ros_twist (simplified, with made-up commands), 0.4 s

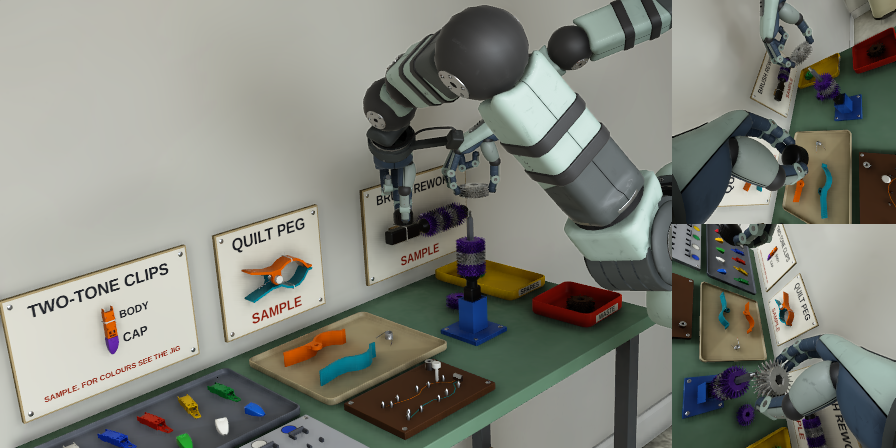R 506 -23 257, 0 -1 -100, 76 65 0, 44, tips 13 10 105, 20 67 105, 5 67 105, -8 35 50. L 465 186 275, 0 0 -100, -72 70 0, 22, tips 14 -22 104, 19 -56 105, 5 -56 105, -8 -36 47. Base. Camera -406 1072 641, 72 -62 -29, -67 -74 -8

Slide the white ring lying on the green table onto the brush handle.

right_twist: {linear: {x: -0.007, y: 0.023, z: 0.002}, angular: {x: 0.01, y: 0.00, z: 0.02}}
right_gripper: {position: 0.029}
right_thumb: {thumb_x: 0.000, thumb_y: 0.000, thumb_z: 0.000}
right_index: {index_x: 0.000, index_y: 0.000, index_z: 0.000}
right_middle: {middle_x: 0.000, middle_y: 0.000, middle_z: 0.000}
right_ring: {ring_x: 0.000, ring_y: 0.000, ring_z: 0.000}
left_twist: {linear: {x: 0.000, y: -0.001, z: 0.000}, angular: {x: 0.00, y: 0.00, z: 0.00}}
left_gripper: {position: 0.007}
left_thumb: {thumb_x: -0.004, thumb_y: -0.002, thumb_z: 0.000}
left_index: {index_x: 0.002, index_y: -0.002, index_z: 0.002}
left_middle: {middle_x: 0.000, middle_y: 0.000, middle_z: 0.000}
left_ring: {ring_x: 0.000, ring_y: 0.000, ring_z: 0.000}
cmd_vel: {linear: {x: 0.000, y: 0.000}, angular: {z: 0.000}}
